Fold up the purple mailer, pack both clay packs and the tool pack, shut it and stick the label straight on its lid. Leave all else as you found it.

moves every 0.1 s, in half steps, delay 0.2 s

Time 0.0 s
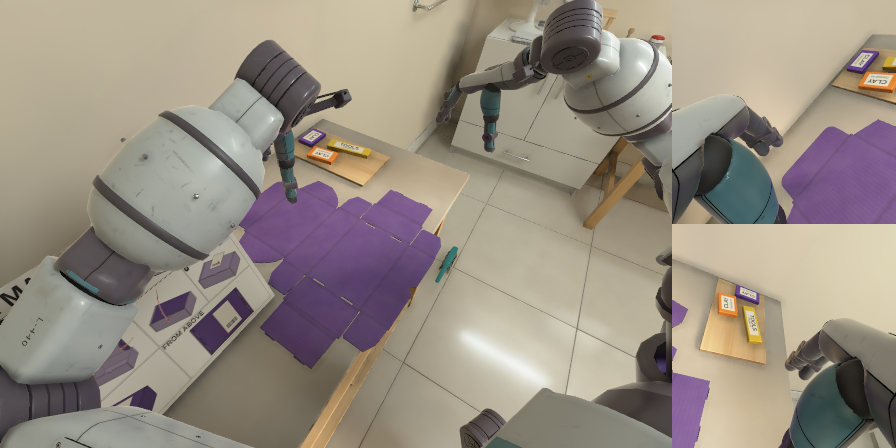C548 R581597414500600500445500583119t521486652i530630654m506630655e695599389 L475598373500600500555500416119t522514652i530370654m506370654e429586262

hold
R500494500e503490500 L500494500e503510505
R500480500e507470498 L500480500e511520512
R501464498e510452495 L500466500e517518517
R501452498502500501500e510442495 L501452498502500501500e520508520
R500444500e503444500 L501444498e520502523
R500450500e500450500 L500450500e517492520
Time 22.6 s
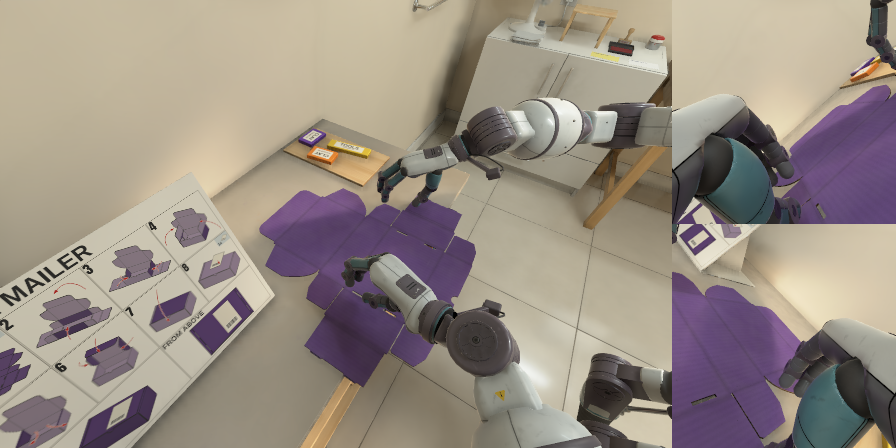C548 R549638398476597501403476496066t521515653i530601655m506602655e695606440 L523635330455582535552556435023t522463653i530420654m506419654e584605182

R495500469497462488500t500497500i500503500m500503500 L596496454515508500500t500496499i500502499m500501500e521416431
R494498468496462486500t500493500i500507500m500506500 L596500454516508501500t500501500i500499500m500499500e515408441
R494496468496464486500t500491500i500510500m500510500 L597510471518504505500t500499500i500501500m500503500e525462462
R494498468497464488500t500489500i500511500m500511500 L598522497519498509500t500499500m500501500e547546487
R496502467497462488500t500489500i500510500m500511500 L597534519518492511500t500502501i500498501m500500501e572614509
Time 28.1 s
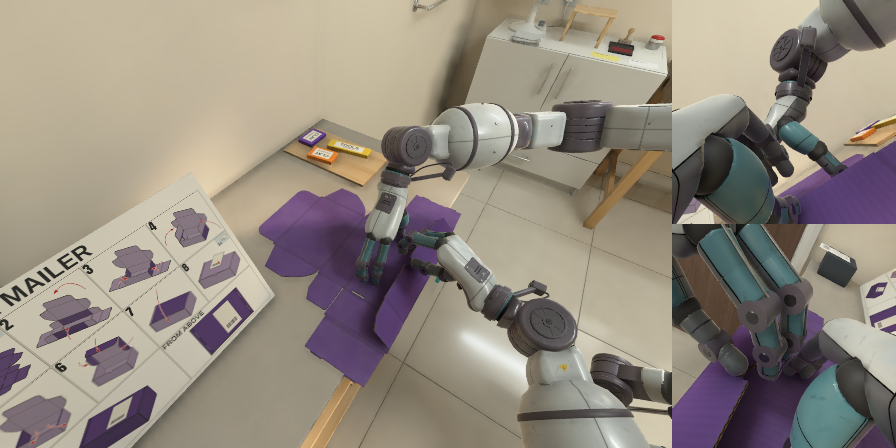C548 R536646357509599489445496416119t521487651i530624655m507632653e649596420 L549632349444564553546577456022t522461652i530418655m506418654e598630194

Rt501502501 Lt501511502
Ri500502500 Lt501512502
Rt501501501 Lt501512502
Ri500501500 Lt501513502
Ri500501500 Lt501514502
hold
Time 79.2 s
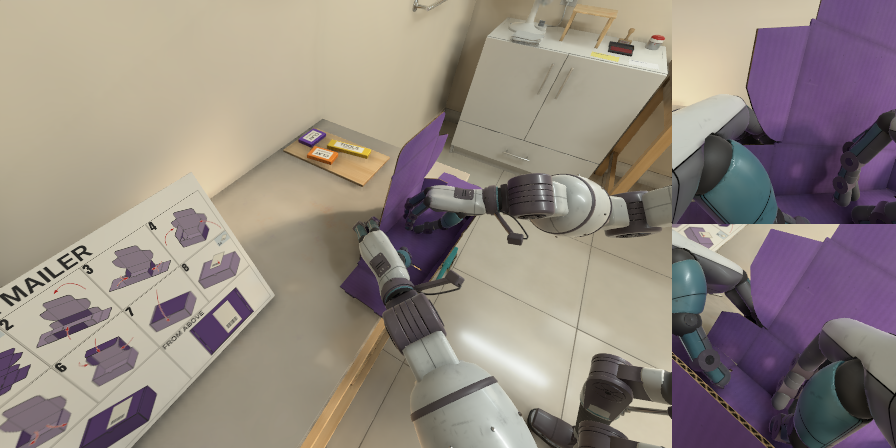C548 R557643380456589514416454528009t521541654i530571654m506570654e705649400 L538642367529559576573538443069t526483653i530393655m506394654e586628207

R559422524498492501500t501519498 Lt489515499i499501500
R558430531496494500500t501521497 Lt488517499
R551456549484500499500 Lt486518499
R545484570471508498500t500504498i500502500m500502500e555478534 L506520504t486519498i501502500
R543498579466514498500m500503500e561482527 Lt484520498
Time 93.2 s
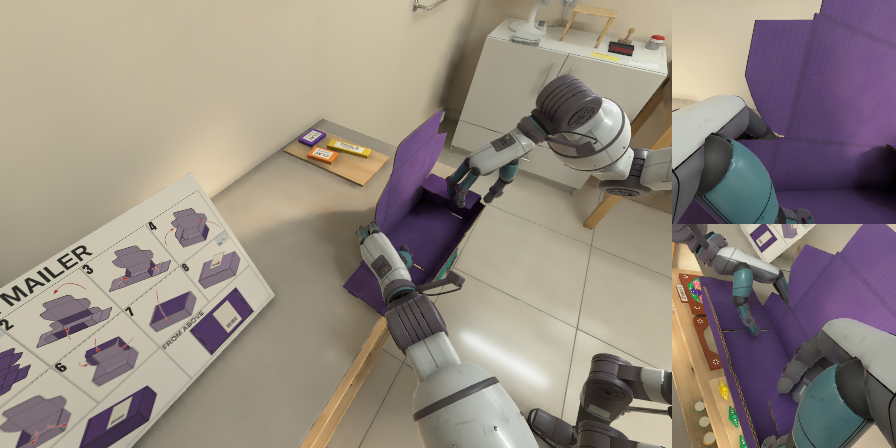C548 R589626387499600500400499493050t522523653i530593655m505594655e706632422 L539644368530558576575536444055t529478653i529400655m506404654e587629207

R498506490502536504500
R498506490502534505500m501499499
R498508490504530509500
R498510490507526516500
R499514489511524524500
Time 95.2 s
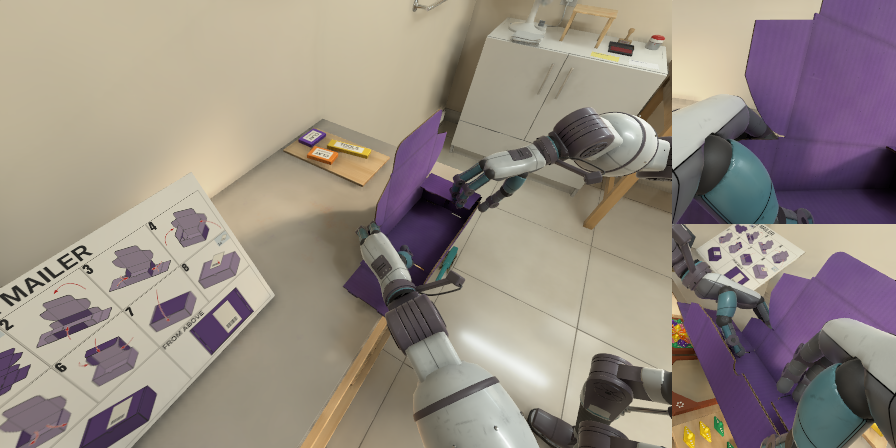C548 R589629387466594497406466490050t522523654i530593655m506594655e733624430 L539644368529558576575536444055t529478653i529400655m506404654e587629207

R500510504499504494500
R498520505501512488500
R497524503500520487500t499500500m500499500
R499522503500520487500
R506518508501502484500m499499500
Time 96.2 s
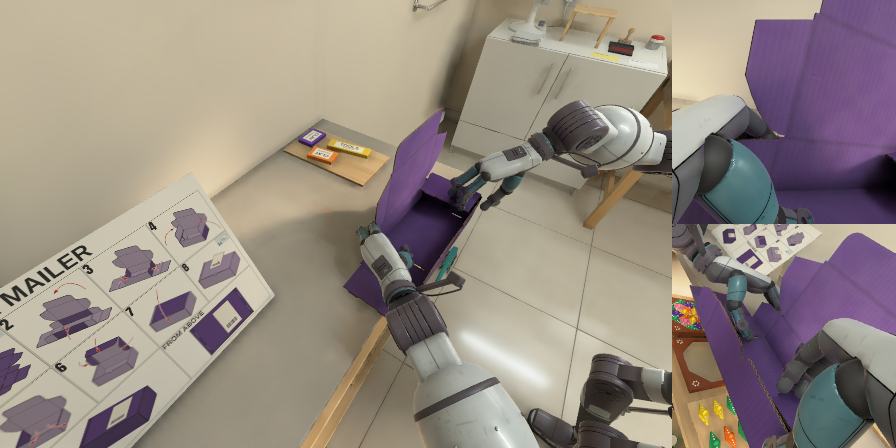C548 R592632389478597499404478486053t521523653i530593655m506601654e730620434 L539644368529558576575536444055t530477653i529400655m506404654e587629207

R502512523499466489500m500484499
R499512522499466489500t500501500i500499500m500493499
R495514522500466491500t497507499i500496499m501496498
R490514522499464494500t495512498i500493499m502496498
R486514522499462494500t494511498i500492499
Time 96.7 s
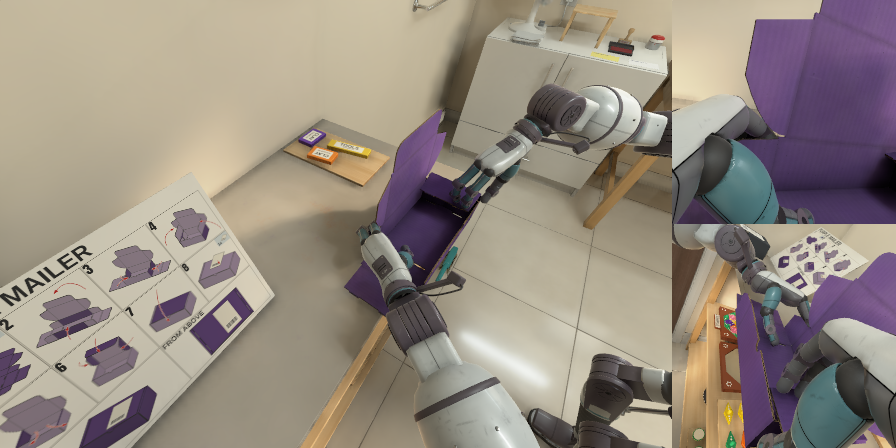C548 R593631393483598493413482455053t527523653i530593655m504600655e728611440 L540644368529558576575536444055t530478653i529400655m506404654e587629207

R484514518499462494500i500493499
R479514512500466496500t494506499
R473516504499470498500t494507499i500493500m500498501
R472520495499476498500i500494500
R473520490502484499500t492505499
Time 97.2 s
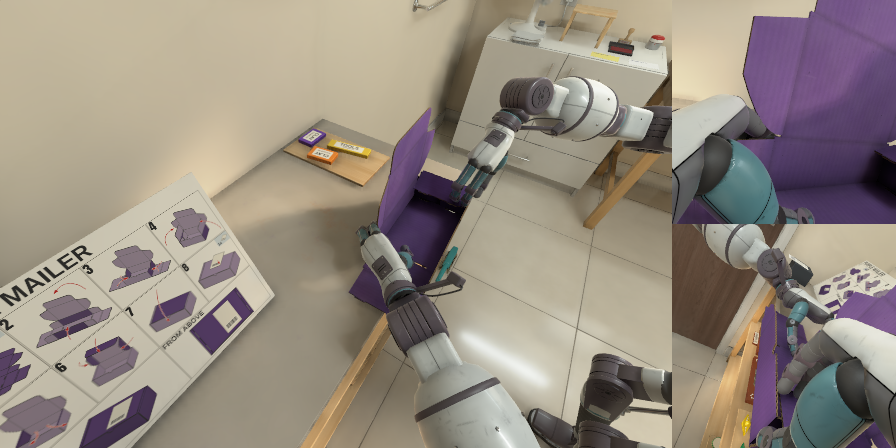C548 R590632397487598488431482430045t529528653i529591654m506596653e720610441 L539644368529558577575536445055t530477653i529400655m506404654e588629207

R481520491t490503499i501500500m500499500
Rt489503500i501500500
Rt489503500i501502501
Rt489502500m500501500
R493516499500498500500t492502500i501503501
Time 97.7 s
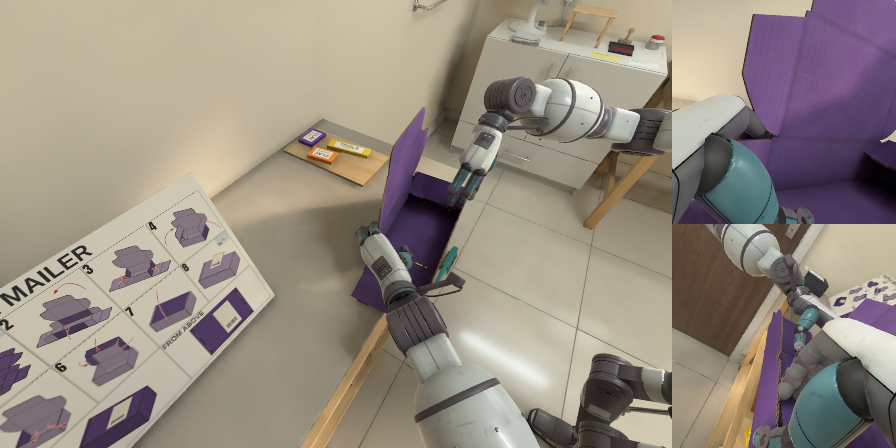C548 R586633395489598486438482424041t533528653i528584653m506595654e713611440 L539644368529557577575536445055t529477653i529400655m506404654e588629207

R496516502500506500500t491498500i502507501m500503500
R499516503500516500500t490492500i501514501m500505500
R502516504502522499500t490487500i501517501m500506500e528498505
R504512505503524501500t490488500i501514501
R503506507501524502500t492490500m499503501
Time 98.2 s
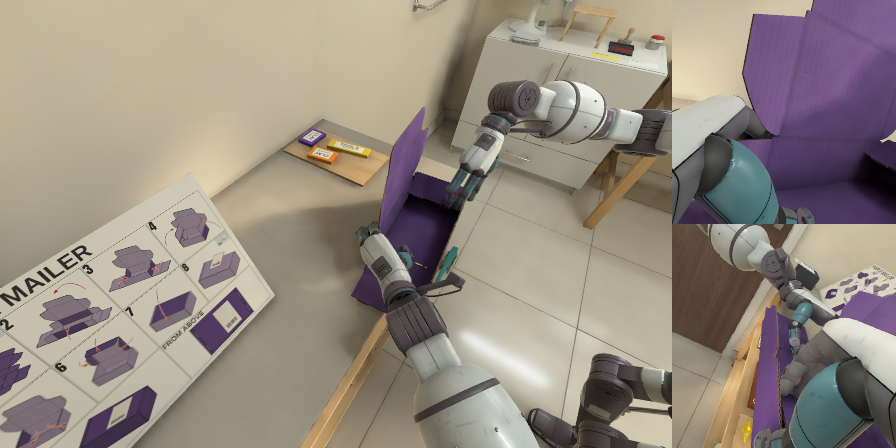C548 R586634395488598487431482430052t529523653i529593654m506599654e715611440 L539644368529557577575536445055t530477653i529400655m506404654e588629207

R504506509500522500500t497496500i500502500
R505502520501508497500t500499500
R501500530503492497500t501501500m499496500
R494500529503480497500m499495500
R487502526501472497500t501501500
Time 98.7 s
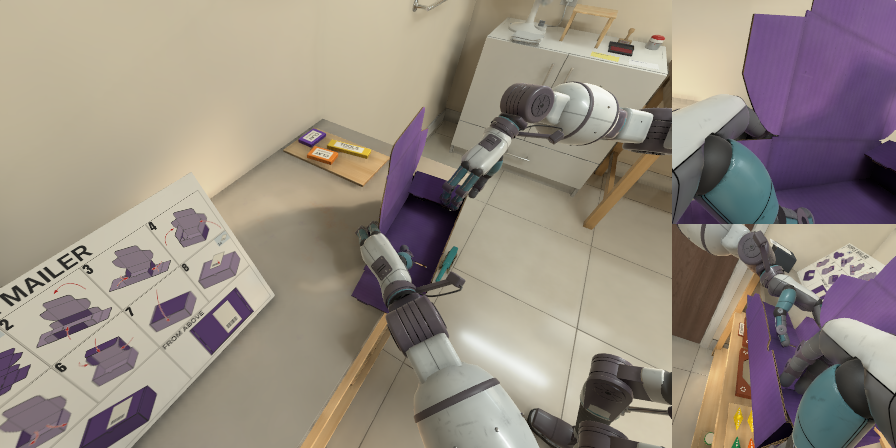C548 R588634397486599490422483440072t520512653i530603655m506606655e721611441 L539644368529557576575536445055t530477653i529400655m506404654e588630207

R484504523501466497500m499494500
R481504522501466497500m500494499
R481504520501466497500m500494499
R482504517501468497500t500501500i500498500m500498500
R484504507499480498500t500504500i500495500m499500500
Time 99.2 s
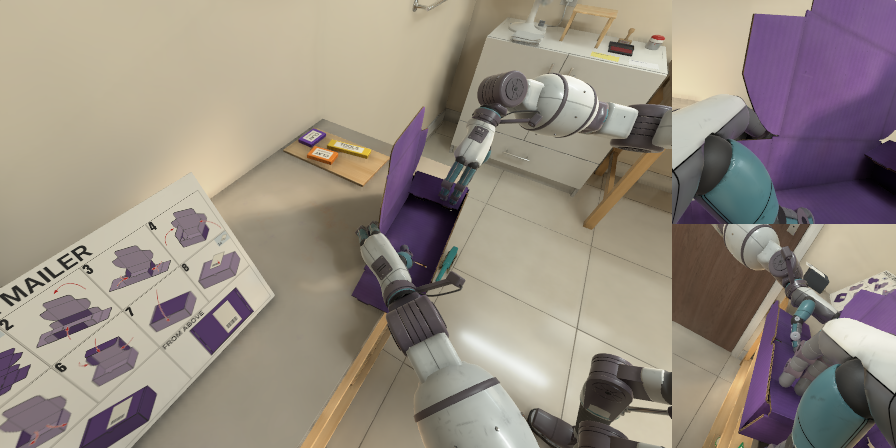C548 R585634403490599487442484420069t521513653i530603655m506604654e712609441 L539644368529558576575536444055t530477653i529400655m506404654e588630207

R489504494t500506500m500501500
R491502489500500500500t500504500i500495500
R492500488t500504500i500501500
R493504490498500501500t500504500
R491506491
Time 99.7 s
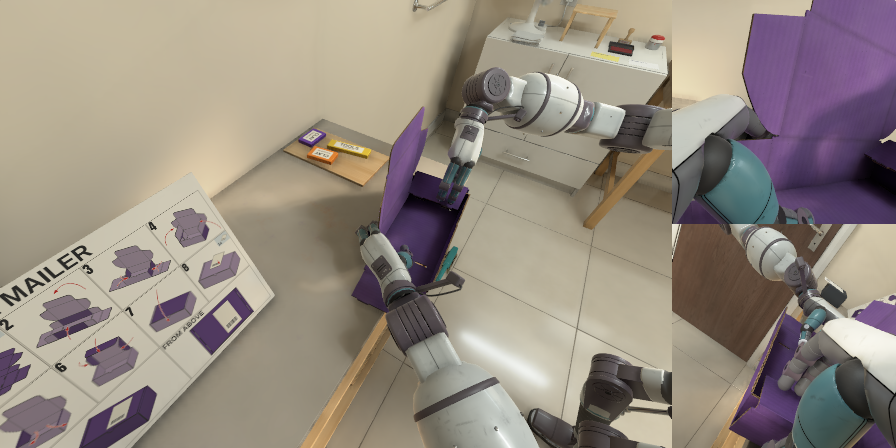C548 R582634402492599485452483414062t521518653i530597655m506603654e704609440 L539644368529558576575536444055t530477653i529400655m506404654e587629207

R492506493500500500500t500504500
R492504493t500501500i500498500m500499500
R496504495t501512498i500490499m500495500
Rt501524495i500483498m500491499
Rt502529493i500481497m500490498
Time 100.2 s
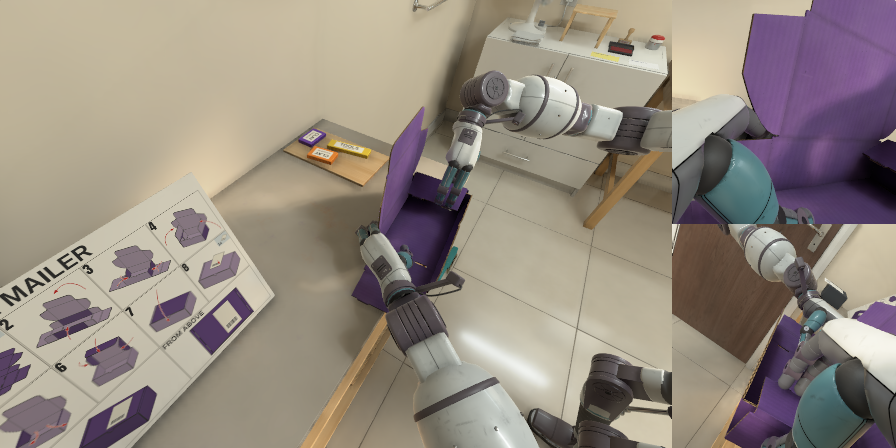C548 R580634400492598485452483414059t522522653i530599655m506603654e702610439 L539644368529558576575536444055t530477653i529400655m506404654e587629207

Rt501522495i500488498m500494499
Rt500520495i500491498m500493499
Rt499512498i500495500m500497501 L502512504
Rt499507499i500499500m500500501
Rt498504499i500502500m500503501
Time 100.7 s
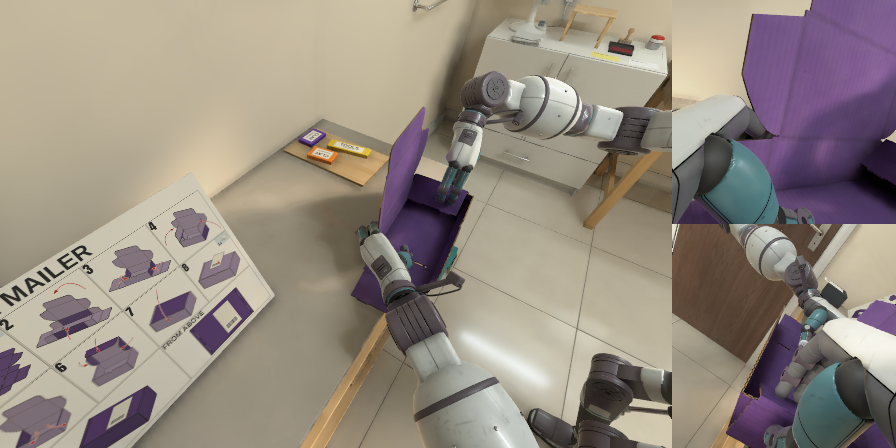C548 R581635401492598485452483414034t523533652i530584653m506590653e702610439 L539644368529558576575536444055t530477653i529400655m506404654e587629207

Rt498502500i500504501m500503501
Rt498501500i500504501m500503501
Rt498500500i500504501
Rm500502500
Rt498501500
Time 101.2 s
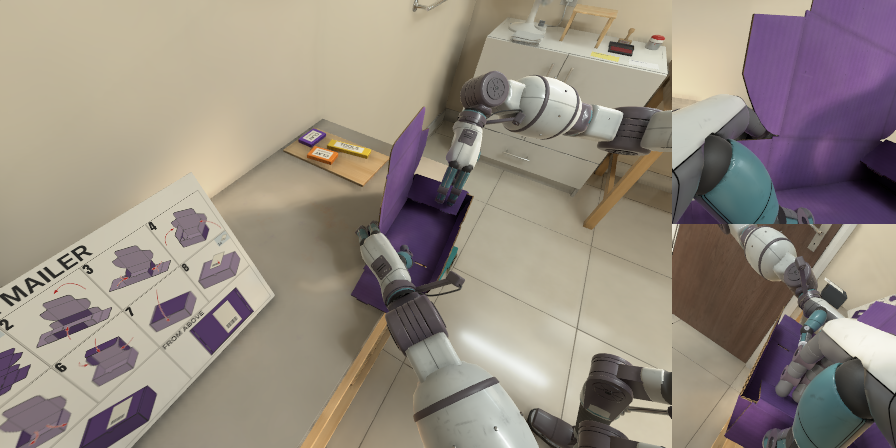C548 R580635400492598485452483414041t522529653i530588654m506594654e702610439 L539644368529558576575536444055t530477653i529400655m506404654e587629207

Rt499500500i500501500
Ri500501500m500501500
hold
Ri500501500
R498506501505500498500t499500500
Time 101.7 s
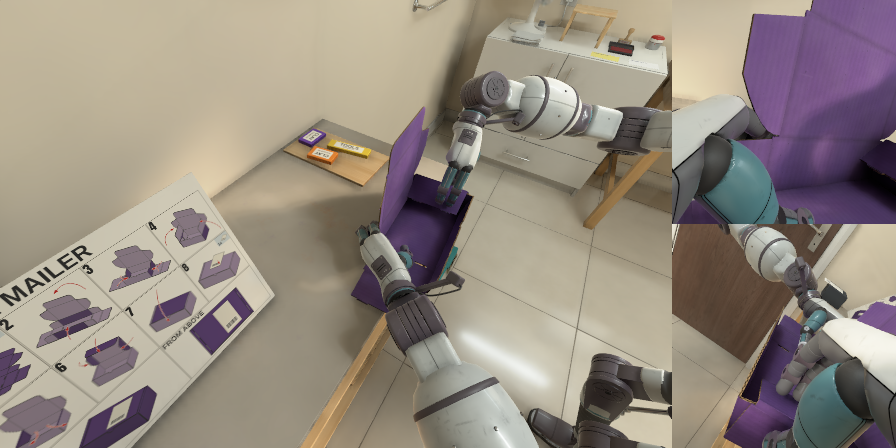C548 R580635400492598485452483414045t522527653i530590654m506595654e702610439 L539644368529558576575536444055t530477653i529400655m506404654e587629207

R499512503512500492500m500499500
R501516502516500491500i500501500m500496500
R501518502516500491500m500495500e488482508
R501514502513500494500t501501500m500499500
Rt501506499i500497500m500499500
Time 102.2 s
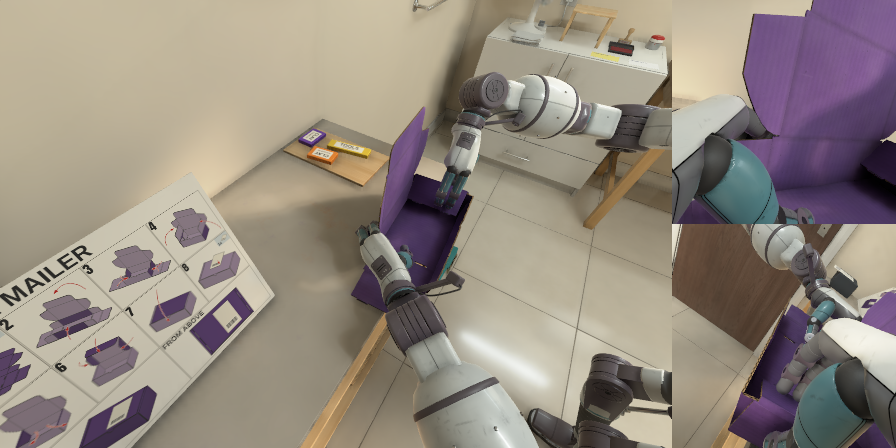C548 R581637400496600493451492413045t521527653i530591654m506594654e700608440 L539644368529558576575536444055t530477653i529400655m506404654e587629207

R500512504501500497500
hold
hold
R503522507505500496500
R505536511508500494500
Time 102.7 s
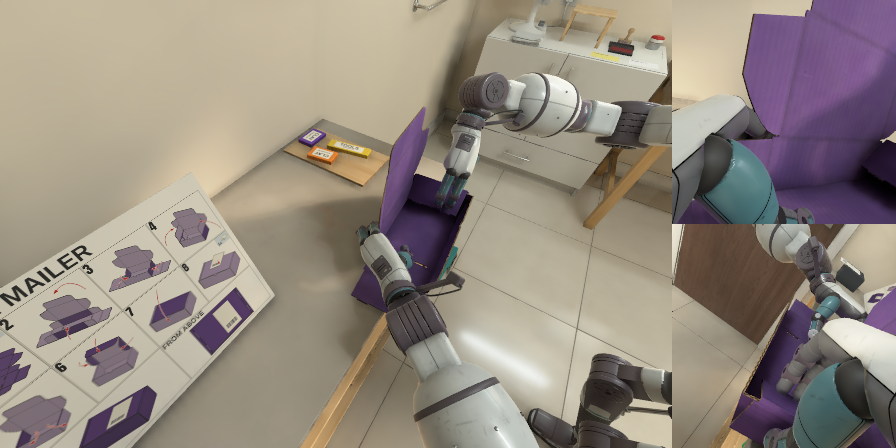C548 R581637400497600496452495413042t522530653i530591654m506594654e699606440 L539644368529558576575536444055t530477653i529400655m506404654e587629207

R507542515
R508546518
R509544520
R509538520
R507536516
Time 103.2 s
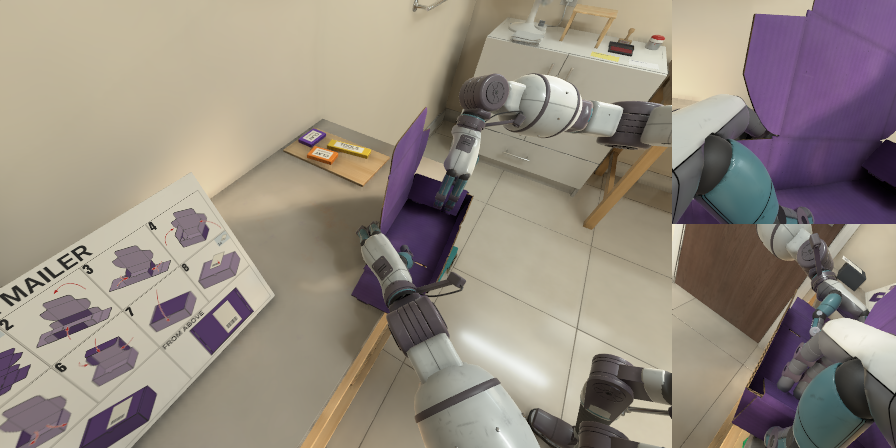C548 R581638401497600497452496412043t522532653i530595654m506598654e700606440 L539644368529558576575536444054t530476653i529399655m506404654e588630207

hold
R506534513
hold
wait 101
L500508504499496503500t491507501i501500500m500498501
L501504502499492503500t491513501i501494500m500491501
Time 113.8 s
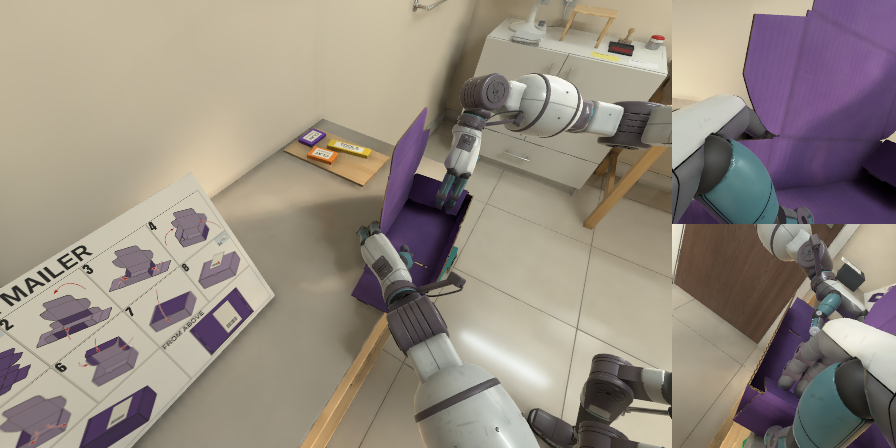C548 R581638402497600496452495412045t522533652i530596655m506600654e700607441 L539644368529558576575536444054t530477653i529399655m506404654e588630207

R507534515 L501502502499492503500t492520500i500488500m500484500
L501500502498490505500t493522500i500487500m500484500
L501502502497490503500t492521499i500490500m500489500
L501502502499490503500t490510499i501503500m500504500
L499502503499490503500t488511499i501503500m500503500
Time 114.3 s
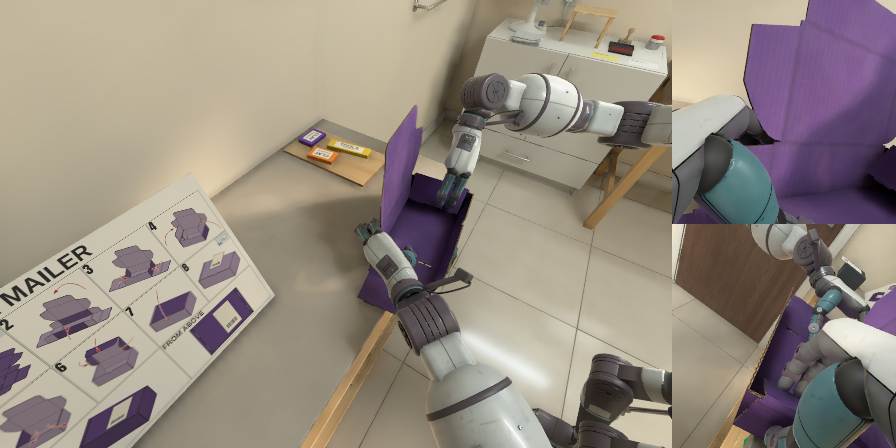C548 R582638402497600497452496412044t522532653i530594654m506599655e701606441 L540642368523558578578537450080t529488654i529387655m506387655e594636209

L497502499499492503500t488513498i501500500m500499500
L491502491497500493500t488517497i500492500m500492500
L486502484494510483500t488521496i500488499m500490500
L482504480493514479500t489521496i500486499m500490500
L481504478492514477500t492518494i500492500m500489500
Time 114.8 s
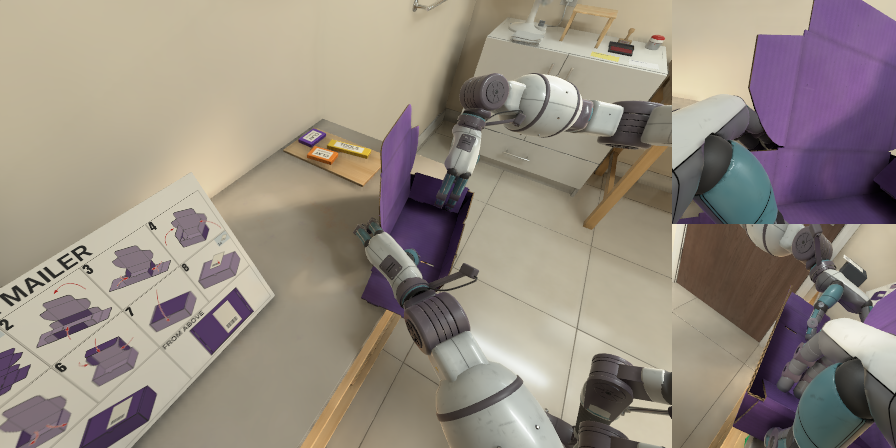C548 R582638403498600497452496412044t522531653i530593654m506599655e700606441 L539641366522558579582532453097t522502653i530383655m506384655e600641211

L481502478493514475500t495517493i500493499m500489499e445438477
L480500481495516474500t499514494i500494497m500489497
L480498481495516476500t506503499i500488494m500489495
L483500477495514476500t506499500i500488494m500489494
L491502467502512475500t503497500i500488493
